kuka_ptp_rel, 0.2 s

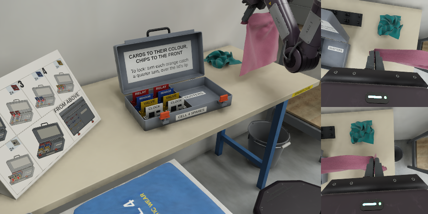R joints 99 29 -97 111 -79 -18 166, 502 -62 298, 42 4 -91, 9 -100 0, 3. L joints 10 -3 -12 125 -22 -112 37, 486 131 298, 42 4 -90, 9 -100 0, 2. Torso joints 883. Base. Camera -406 1101 638, 73 -44 -53, -52 -86 0

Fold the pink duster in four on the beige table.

R: PTP_REL {A1 0.06, A2 0.03, A3 0.07, A4 0.04, A5 -0.07, A6 0.08, A7 0.01}
R: GRIP(0.9)
L: PTP_REL {A1 0.11, A2 0.01, A3 -0.10, A4 0.11, A5 0.73, A6 -0.24, A7 -0.51}
L: GRIP(0.0)
